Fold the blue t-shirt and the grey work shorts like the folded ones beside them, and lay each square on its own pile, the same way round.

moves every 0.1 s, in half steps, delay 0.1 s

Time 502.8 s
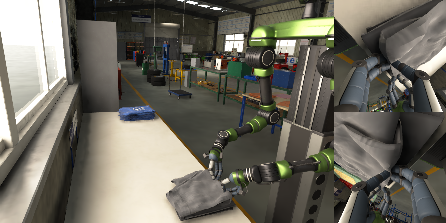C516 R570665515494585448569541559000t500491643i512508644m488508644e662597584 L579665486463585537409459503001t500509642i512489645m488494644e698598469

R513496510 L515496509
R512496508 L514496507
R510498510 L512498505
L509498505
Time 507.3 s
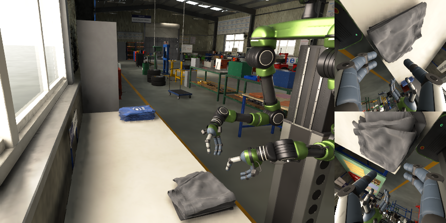C516 R566630522495584446569542558060t500461646i512538647m488538647e665596578 L582630472462584539409458503059t500539646i512462647m488462647e699596480

hold
hold
L500498500500500500500
hold
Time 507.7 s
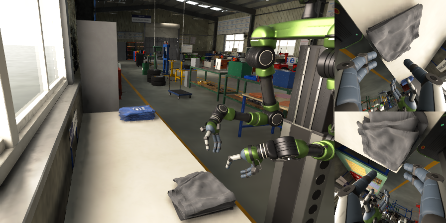C516 R564627522495584445569542558060t500461646i512538647m488538647e664597578 L582627470463584540409458503059t500539646i512462647m488462647e698597480

hold
hold
hold
hold
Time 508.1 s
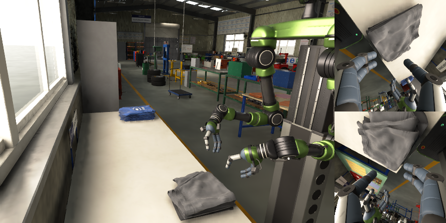C516 R565627522495584445569542558060t500461646i512538647m488538647e664597578 L582627470463584540409458503059t500539646i512462647m488462647e698597480

hold
hold
hold
hold
